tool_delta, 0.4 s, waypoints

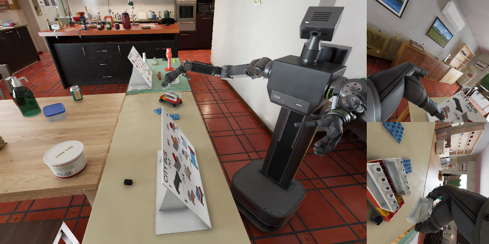R -128 520 1295, -56 71 43, -61 -1 -79, 58, tips 13 5 104, 20 76 105, 6 76 105, -8 36 47, -18 35 43. L 357 330 430, -97 23 -4, -4 -1 100, 81, tips 13 10 103, 18 -89 104, 3 -89 105, -11 -90 102, -24 -88 86. Base. Camera 1425, 0 55 83, 100 1 0

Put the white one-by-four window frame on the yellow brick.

R529499538502499502485t501523498i499489500m500489499r500500500l500499501 L500500500 B500500500
